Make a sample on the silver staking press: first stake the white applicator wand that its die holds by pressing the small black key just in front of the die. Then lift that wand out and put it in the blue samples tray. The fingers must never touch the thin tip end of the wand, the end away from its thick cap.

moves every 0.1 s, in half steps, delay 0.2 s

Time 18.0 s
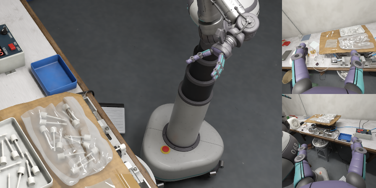C549 R553742621453526416413502549083t500450596i508549597m492549597e616745689 L567717463432535436444532576083t500550596i508451597m492451597e567694537

hold
L496514501502500499500t500496500i500504500m500504500
L487536503505500496500t500493500i500507500m500507500
L477562504508498494500t500490500i500510500m500510500
L471582506512498492500t500489500i500511500m500511500
L467594507514498491500t500491500i500511500m500511500
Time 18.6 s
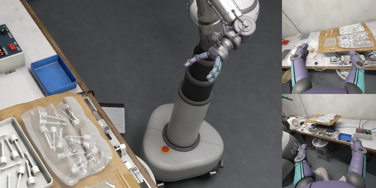C549 R553742621453526416413502549083t500450596i508549597m492549597e616745689 L565722464433537436445532577078t500545596i508456597m492456597e566695537

L465598508512498490500t500493500i500511500m500511500
L465598508512498490500t500495500i500511500m500511500e456530479
L465598508512498490500t500495500i500511500m500511500e455536475
L464598507514498491500t500494500i500506500m500506500e460538474
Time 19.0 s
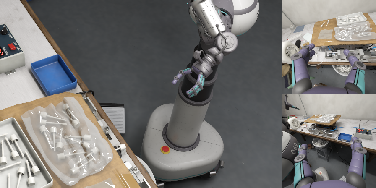C549 R553742621453526416413502549083t500450596i508549597m492549597e616745689 L558743466437548439445528579054t500534596i508469597m492469597e559699535

L465598506514498491500t500493500i500505500m500505500e462540474
L467598507515498490500t500492500i500504500m500504500e462544474
L465598508514498488500t500499500i500502500m500502500
L465598508512498490500t500488497i500512497m500512497
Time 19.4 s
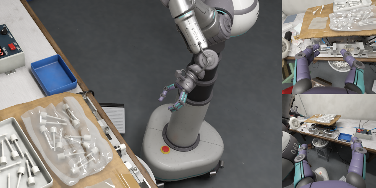C549 R553742621453526416413502549083t500450596i508549597m492549597e616746689 L551764467441558443446525581039t500528596i508477597m492477597e550707529

L464598507514498491500t500498500i500501500m500501500
L464598507514498491500t500497500i500501500m500501500e469558482
L465598508514498491500i500496501m500496501e470562486
L465598508512498490500
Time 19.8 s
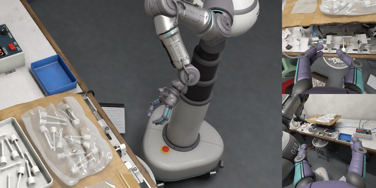C549 R553742621453526416413502549083t500450596i508549597m492549597e616745689 L543785469447567449447521582026t500521596i508483596m492483596e543717524

L462598508512498490500
L460592508514498491500
L455582506512498492500e486552493
L460566505509498492500e489546499
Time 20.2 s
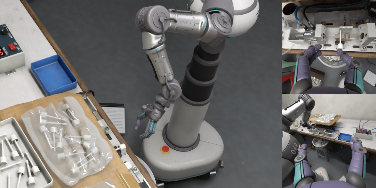C549 R553742621453526416413502549083t500450596i508549597m492549597e616746689 L536806471453576454447517583030t500521596i508480597m492480597e537730521

L465548506508500494500
L477528504505500496500
L489512499
hold
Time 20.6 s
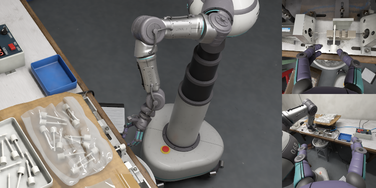C549 R553742621453526416413502549083t500450596i508549597m492549597e616745689 L528819472458581459447514583030t500521596i508480597m492480597e535739520

L500500500
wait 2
L497500497
L486512486
L473524478500498500500
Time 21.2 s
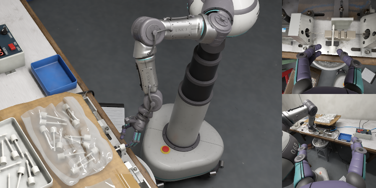C549 R553742621453526416413502549083t500450596i508549597m492549597e616745689 L527820472458581459447514583030t500521596i508480597m492480597e535740520

L476532481
L488532489
L497528497
L500522500
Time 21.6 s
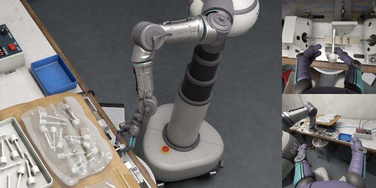C549 R553742621453526416413502549083t500450596i508549597m492549597e616745689 L523825469458581459446514583030t500521596i508480597m492480597e535744517

hold
L502506499502500499500
hold
hold
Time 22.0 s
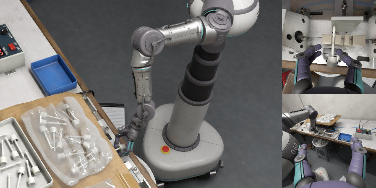C549 R553742621453526416413502549083t500450596i508549597m492549597e616745689 L522829469458581459446514583029t500520596i508480597m492480597e536748517

L500496503
L501490507
L503492513
L508498519
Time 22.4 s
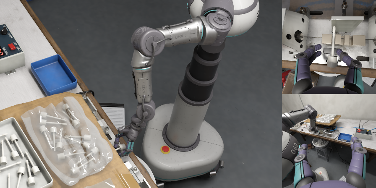C549 R553742621453526416413502549083t500450596i508549597m492549597e616745689 L522829469458581459446514583029t500520596i508480597m492480597e536747516

L513506518e493510516
L514508514e494510515
L511504507e496510508
L504500502e500504500
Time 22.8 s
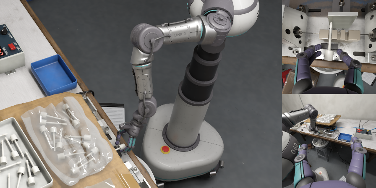C549 R553742621453526416413502549083t500450596i508549597m492549597e616745689 L524828472458581459446514583029t500521596i508480597m492480597e535747519

hold
hold
Lt500498500i500502500m500502500
Lt500495500i500505500m500505500
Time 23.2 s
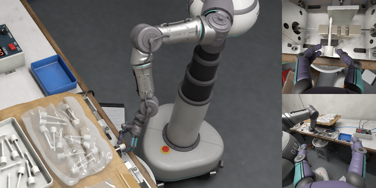C549 R553742621453526416413502549083t500450596i508549597m492549597e616746689 L525829473458581459446514583029t500521596i508480597m492480597e534748520

Lt500495500i500505500m500505500
Lt500495500i500505500m500505500
Lt500495500i500505500m500505500
Lt500495500i500505500m500505500
Lt500495500i500505500m500505500
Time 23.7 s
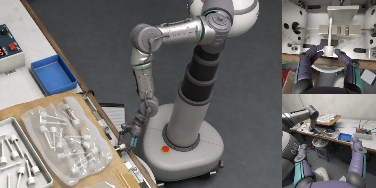C549 R553742621453526416413502549083t500450596i508549597m492549597e616745689 L525829473458581459446514583020t500516596i508485597m492485597e534748520

Lt500498499i500502499m500502499
Lt500492497i500506498m500506498
Lt500486493i500510495m500510495
Lt500482492i500513495m500513495
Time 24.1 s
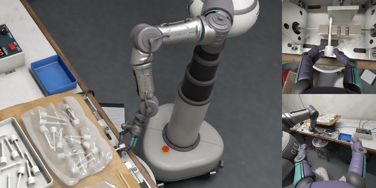C549 R553742621453526416413502549083t500450596i508549597m492549597e616745689 L525829473458581459446514583015t500514597i508488597m492487597e534748520

Lt500484492
Lt500484492m500513495
hold
hold
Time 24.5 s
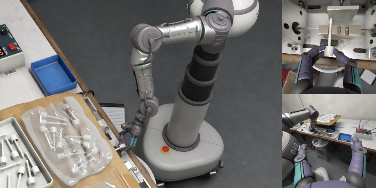C549 R553742621453526416413502549083t500450596i508549597m492549597e616745689 L525829473458581459446514583013t500512596i508489596m492488597e534748520

L501484502
L503468503
L504454507500506500500
L504448517500512503500
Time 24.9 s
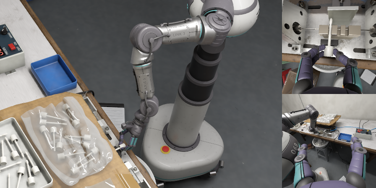C549 R553742621453526416413502549083t500450596i508549597m492549597e616745689 L525828473458581459446514583012t500512596i508488597m492488597e534747520

L495442538500518503500e500450528
L484442558500522503500e497450549
L466460574500524503500
L449482582500524503500
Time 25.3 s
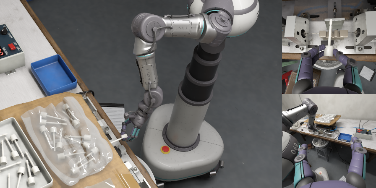C549 R553742621453526416413502549083t500450596i508549597m492549597e616745689 L525817477454581463452513587012t500512596i508488597m492488597e535737523

L440494587500524503500
L439496589500524503500
L436496588500526503500e502500567
L435498587500526503500
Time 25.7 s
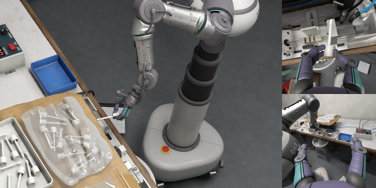C549 R553742621453526416413502549083t500450596i508549597m492549597e616745689 L516812494447580471468513594012t500512596i508488597m492488597e534731537

L432502584501524504500
L430504578500524506500
L426508573498524504500
L423512570500524503500
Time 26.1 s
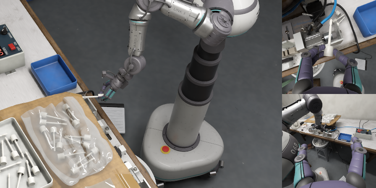C549 R553742621453526416413502549083t500450596i508549597m492549597e616745689 L502811513441578481486513598012t500512596i508488597m492488597e535730549

L421518567500524503500e495528510
L420520563500524503500e491538502
L418522561500526503500
L419522559501524504500
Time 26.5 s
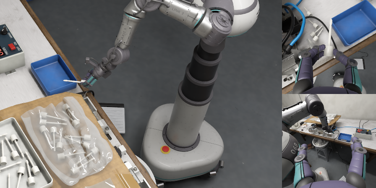C549 R553742621453526416413502549083t500450596i508549597m492549597e616745689 L486814529436577492503513599012t500512596i508488597m492488597e535734553

L431522548501520504500
L446520538500516503500
L467520523
L482520510
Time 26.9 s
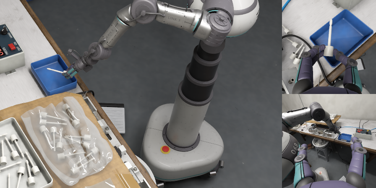C549 R553742621453526416413502549083t500450596i508549597m492549597e616746689 L469819541434575503520513597012t500512596i508488597m492488597e532744549

L493514504
hold
hold
hold
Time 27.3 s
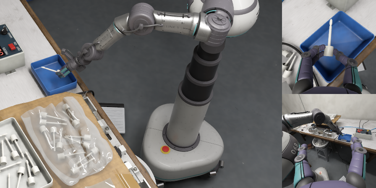C549 R553742621453526416413502549083t500450596i508549597m492549597e616746689 L465823545434575505523514596012t500512596i508488597m492488597e531751545

L493518501500502503500
L486536499501502504500
L489544499t500485494i500513495m500514494
L496542498
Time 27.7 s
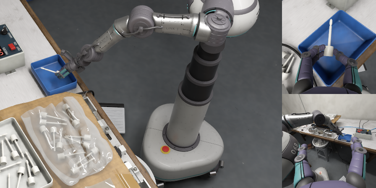C549 R553742621453526416413502549083t500450596i508549597m492549597e616746689 L463826545433574506524514596012t500512596i508488597m492488597e531753544

L500534500
L500522497
L500510497
hold
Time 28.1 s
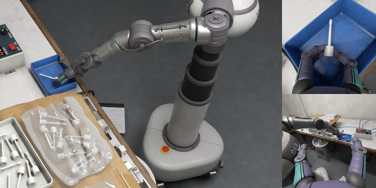C549 R553742621453526416413502549083t500450596i508549597m492549597e616746689 L462834545433574506524514596012t500512596i508489597m492489597e533765540

hold
Lt500488494i500509496m500510496
L500498500t500496499i500503499m500503499
L500496500t500501500i500499500m500499500
L503494503
L507480505i500499500m500499500
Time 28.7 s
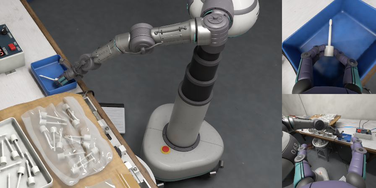C549 R553742621453526416413502549083t500450596i508549597m492549597e616746689 L462834544432574506524514596013t500513596i508489597m492488597e534767539

L510462502t500501500i500499500m500499500
L516444497t500503500i500497500m500497500e492424546
L525434495t500505500i500496500m500496500e497414549
L537428495i500496500
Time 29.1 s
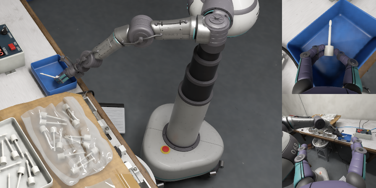C549 R553742621453526416413502549083t500450596i508549597m492549597e616746689 L463830545432574506524514596017t500515597i508487597m492486597e532760543

L546430495t500502499
L542442494
L533460496
L519480497
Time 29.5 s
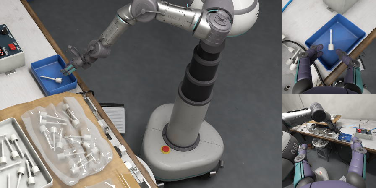C549 R553742621453526416413502549083t500450596i508549597m492549597e616745689 L470816544432573506524514596025t500519596i508483597m492483597e533741553

hold
hold
L501500502
hold
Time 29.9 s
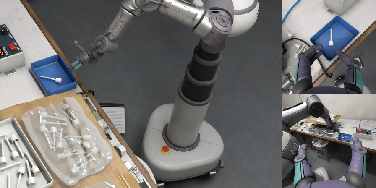C549 R553742621453526416413502549083t500450596i508549597m492549597e616745689 L475810543432573506524514596025t500519596i508482597m492483597e535735555

hold
hold
hold
hold
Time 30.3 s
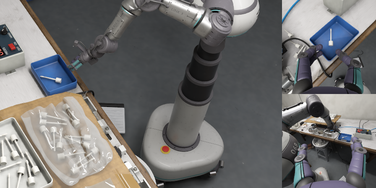C549 R553742621453526416413502549083t500450596i508549597m492549597e616745689 L475810544432574506524514596025t500519596i508482597m492483597e535735555

hold
hold
hold
hold
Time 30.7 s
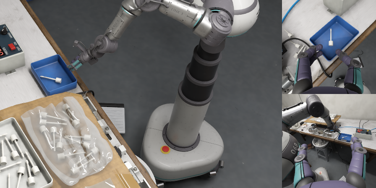C549 R553742621453526416413502549083t500450596i508549597m492549597e616745689 L475810544432574506524514596025t500519596i508482597m492483597e535735555

hold
hold
hold
hold
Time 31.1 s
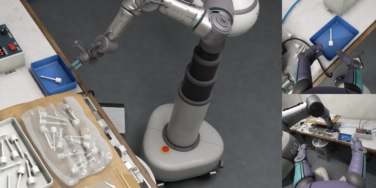C549 R553742621453526416413502549083t500450596i508549597m492549597e616745689 L475810544432574506524514596025t500519596i508482597m492483597e535735555

done
